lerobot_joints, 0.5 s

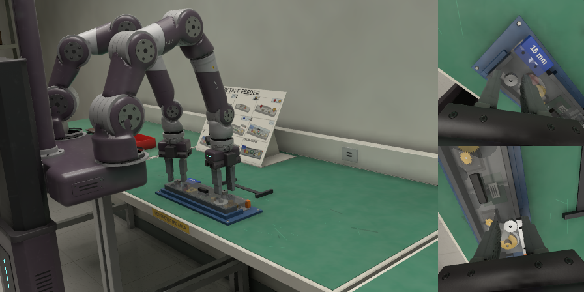R joints -5 24 37 101 1 18 96, 395 -156 56, -1 1 -100, 100 -3 -1, 37. L joints -27 24 36 103 -2 17 -116, 356 41 57, 0 1 -100, 58 -82 -1, 34. Torso joints 732. Base. Camera -441 -1244 527, 59 77 -24, 78 -62 -6
{"right_j1.pos": -5.5, "right_j2.pos": 23.9, "right_j3.pos": 37.0, "right_j4.pos": 101.2, "right_j5.pos": 1.2, "right_j6.pos": 18.2, "right_j7.pos": 96.3, "right_grip.pos": 39, "left_j1.pos": -27.0, "left_j2.pos": 23.8, "left_j3.pos": 36.2, "left_j4.pos": 103.1, "left_j5.pos": -1.9, "left_j6.pos": 17.1, "left_j7.pos": -115.8, "left_grip.pos": 37, "t1.pos": 731.9, "forward.pos": 0.0, "left.pos": 0.0, "turn_left.pos": 0.0}

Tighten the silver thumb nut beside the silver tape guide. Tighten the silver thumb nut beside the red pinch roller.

{"right_j1.pos": 5.4, "right_j2.pos": 19.1, "right_j3.pos": 35.1, "right_j4.pos": 103.5, "right_j5.pos": 0.9, "right_j6.pos": 22.4, "right_j7.pos": 66.5, "right_grip.pos": 64, "left_j1.pos": -16.7, "left_j2.pos": 15.3, "left_j3.pos": 35.5, "left_j4.pos": 110.2, "left_j5.pos": -0.5, "left_j6.pos": 19.0, "left_j7.pos": -103.3, "left_grip.pos": 64, "t1.pos": 731.9, "forward.pos": 0.1, "left.pos": 0.1, "turn_left.pos": 0.0}
